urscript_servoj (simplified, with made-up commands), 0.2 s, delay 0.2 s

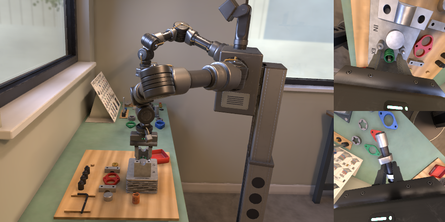R joints 114 21 -118 91 -71 21 -87, 570 -203 1126, 0 0 -100, -90 43 0, 18. L joints 95 57 -119 124 -67 -11 80, 394 370 963, 0 0 -100, 96 28 0, 42. Torso joints 850. Base. Camera 80 1431 1533, 20 -93 -30, -97 -22 6
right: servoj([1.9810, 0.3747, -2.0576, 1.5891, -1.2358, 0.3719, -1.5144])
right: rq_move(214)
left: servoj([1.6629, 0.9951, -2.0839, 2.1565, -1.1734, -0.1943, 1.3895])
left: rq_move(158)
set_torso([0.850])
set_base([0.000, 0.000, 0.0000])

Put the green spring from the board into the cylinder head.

right: servoj([1.9851, 0.3789, -2.0539, 1.5958, -1.2357, 0.3718, -1.5109])
right: rq_move(237)
left: servoj([1.6829, 1.0014, -2.0773, 2.1755, -1.1912, -0.1819, 1.4038])
set_base([0.000, 0.000, -0.0002])
